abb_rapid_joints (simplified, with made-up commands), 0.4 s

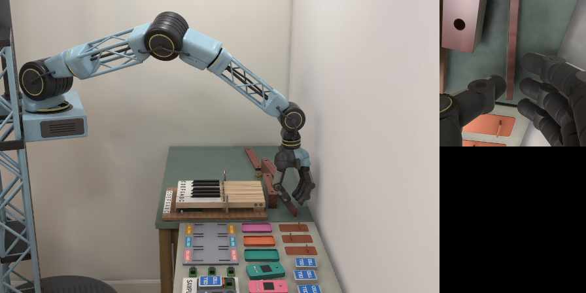R joints 44 66 26 69 -30 48 -7, 801 -427 61, 7 -1 -100, 99 -11 7, 14, tips 0 -20 176, 30 17 178, 0 18 178, -30 17 178. Torso joints 581. Camera 5 -2009 833, 30 90 -32, 95 -32 0
MoveAbsJ [44.2,65.6,25.7,68.8,-29.6,47.9,-7.5], v10, fine, tool0;
g_MoveTo 14.2;
Set_thumb [0.0,-19.6,175.9];
Set_index [30.3,17.3,178.4];
Set_middle [0.0,17.8,178.2];
Set_ring [-30.3,17.4,178.0];
Set_torso [581.2];

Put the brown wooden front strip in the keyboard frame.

MoveAbsJ [44.2,67.5,25.8,68.3,-30.7,46.7,-6.9], v80, fine, tool0;
g_MoveTo 14.5;
Set_thumb [0.0,-20.1,175.9];
Set_index [30.3,17.4,178.7];
Set_middle [0.0,17.8,177.8];
Set_ring [-30.3,17.6,178.1];
Set_torso [580.2];
